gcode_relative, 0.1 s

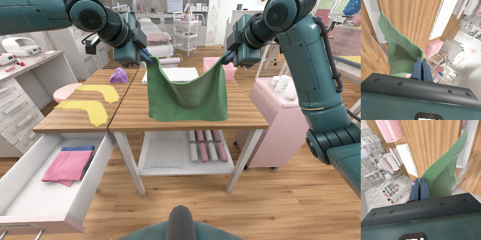R 588 -144 1133, 72 22 -66, -67 -1 -74, 3. L 583 102 1138, 70 -33 -64, 68 1 74, 3. Base. Head 0 40. Camera 114 0 1280, 77 0 -64, 0 -100 0

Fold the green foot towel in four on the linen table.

T1 G91 G1 X0.0 Y0.0 Z0.0 A0.0 B0.0 C0.0 S0.0
T2 G91 G1 X0.0 Y0.0 Z0.0 A0.0 B0.0 C0.0 S1.2
